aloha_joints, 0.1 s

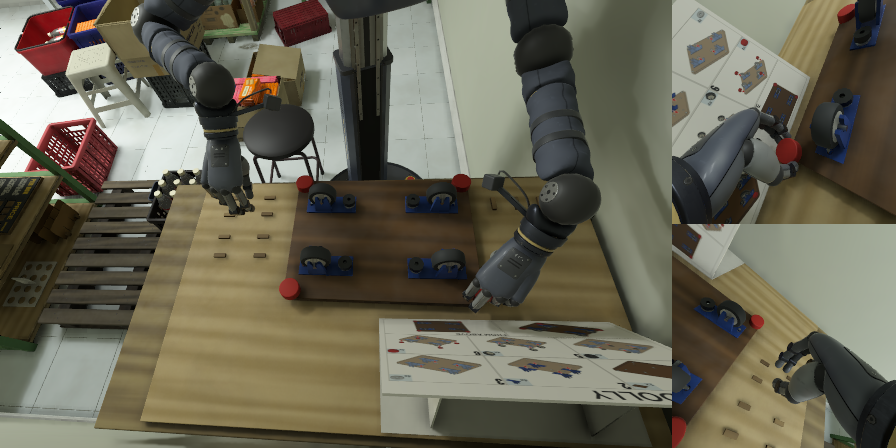R joints -35 51 17 135 26 -70 46, 361 -386 995, 0 0 -100, 95 -30 0, 15, tips 15 32 124, 24 62 126, 6 62 126, -10 40 66, -21 39 59. L joints 47 1 -35 49 48 -61 -40, 647 -2 918, 0 1 -100, -51 86 1, 34, tips 15 -21 124, 24 -70 125, 6 -70 125, -10 -43 56, -22 -42 51. Torso joints 842. Camera 801 -253 1548, -51 4 -86, 25 96 -11
[0.823, 0.013, -0.606, 0.859, 0.835, -1.066, -0.707, 0.36, 0.015, -0.021, 0.124, 0.024, -0.070, 0.125, 0.006, -0.070, 0.125, -0.010, -0.043, 0.056, -0.022, -0.042, 0.051, -0.609, 0.890, 0.305, 2.363, 0.452, -1.217, 0.799, 0.16, 0.015, 0.032, 0.124, 0.024, 0.062, 0.126, 0.006, 0.062, 0.126, -0.010, 0.040, 0.066, -0.021, 0.039, 0.059, 0.842]

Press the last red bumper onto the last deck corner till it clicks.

[0.829, 0.004, -0.607, 0.841, 0.843, -1.060, -0.724, 0.20, 0.016, -0.038, 0.120, 0.023, -0.061, 0.123, 0.005, -0.061, 0.122, -0.010, -0.044, 0.055, -0.021, -0.041, 0.051, -0.608, 0.890, 0.305, 2.366, 0.451, -1.220, 0.800, 0.16, 0.015, 0.032, 0.124, 0.024, 0.062, 0.126, 0.006, 0.063, 0.126, -0.010, 0.040, 0.066, -0.021, 0.039, 0.060, 0.842]
